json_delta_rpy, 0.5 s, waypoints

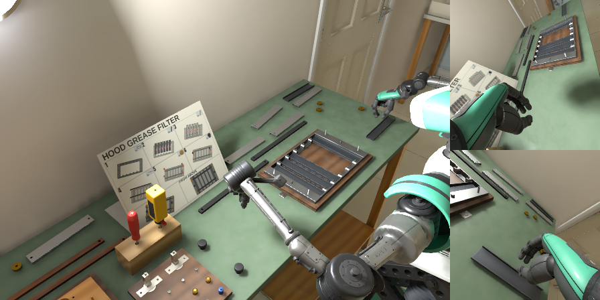R 449 -455 68, 0 0 -100, 100 9 0, 9, tips 15 35 124, 24 59 125, 6 58 125, -10 40 66, -21 40 59. L 471 405 155, 0 0 -100, -63 78 0, 8, tips 15 -35 124, 24 -58 125, 6 -59 125, -10 -40 66, -22 -39 59. Base. Camera -43 1034 991, 54 -57 -62, -72 -69 1

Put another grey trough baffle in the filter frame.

{"right": {"position": {"x": -1.4, "y": -11.5, "z": -24.9}, "rotation": {"roll": -0.3, "pitch": -0.2, "yaw": -3.2}, "thumb": {"thumb_x": 0.0, "thumb_y": 0.2, "thumb_z": 0.5}, "middle": {"middle_x": 0.0, "middle_y": -0.1, "middle_z": 0.0}, "ring": {"ring_x": 0.0, "ring_y": -0.1, "ring_z": 0.0}, "little": {"little_x": 0.2, "little_y": 0.0, "little_z": 0.0}}, "left": {"position": {"x": 0.5, "y": 0.0, "z": -0.2}, "thumb": {"thumb_x": -0.1, "thumb_y": 0.4, "thumb_z": 0.1}, "index": {"index_x": 0.5, "index_y": -0.2, "index_z": 0.1}, "middle": {"middle_x": 0.0, "middle_y": 0.1, "middle_z": 0.0}, "ring": {"ring_x": -0.1, "ring_y": 0.0, "ring_z": 0.0}, "little": {"little_x": 0.3, "little_y": 0.1, "little_z": 0.0}}}
